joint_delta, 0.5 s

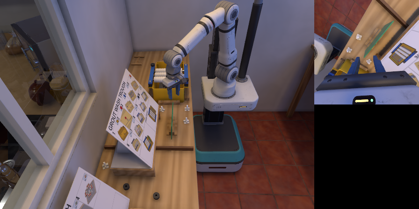R joints 50 6 108 0 66 90, 336 -333 201, 0 0 -100, 63 -77 -1, 40. Torso joints 360. Base. Camera 1244 -320 964, -74 -9 -67, -5 100 -8

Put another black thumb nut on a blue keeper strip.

R502499501501500498500 B605501521
